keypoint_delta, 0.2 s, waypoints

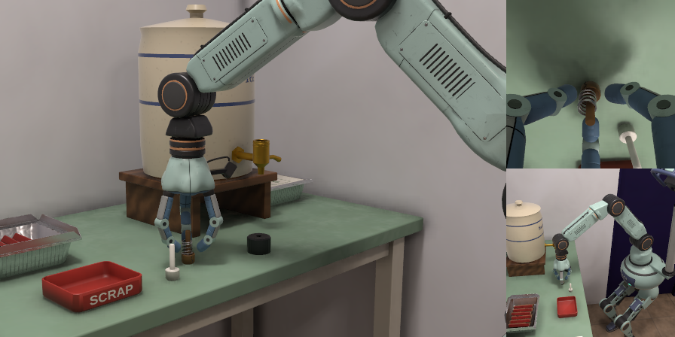R -110 343 1133, -1 100 -1, 18 -1 -98, 32, tips 0 -24 147, 21 12 147, -21 12 146. Base. Camera 1202, 0 19 98, 100 0 0

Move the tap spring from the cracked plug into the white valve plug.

R500502500501501494499501506t500505500i495497500m503498501 B500500500
